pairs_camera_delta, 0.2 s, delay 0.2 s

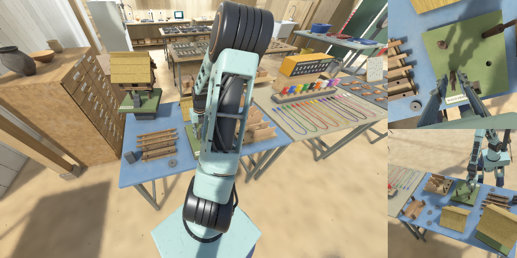R 31 26 791, 1 68 73, 96 -20 18, 30. Base. Head -39 47. Camera 652, 0 -69 -73

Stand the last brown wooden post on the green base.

position x=+0 y=-20 z=-21
